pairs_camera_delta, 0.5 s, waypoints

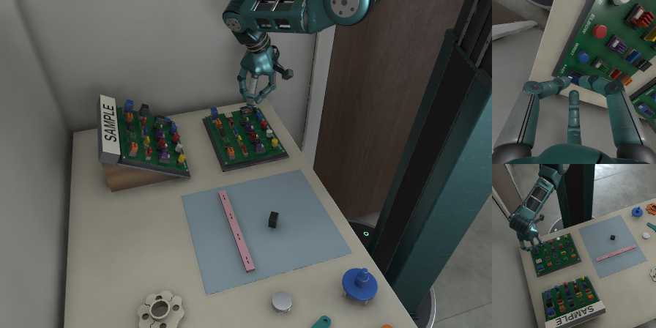R 17 -178 1017, -16 73 66, -94 9 -32, 18, tips 0 -16 152, 15 9 152, -15 9 153. Base. Camera 1370, 0 -74 -67

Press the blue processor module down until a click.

position x=-7 y=+1 z=-1 rotation rx=-0.1 ry=+4.2 rz=-5.4 grip=-18 thumb thumb_x=+0 thumb_y=+10 thumb_z=+0 index index_x=-7 index_y=-5 index_z=+0 middle middle_x=+9 middle_y=-5 middle_z=+0 | base forward=+0 left=+0 turn_left=+0.0
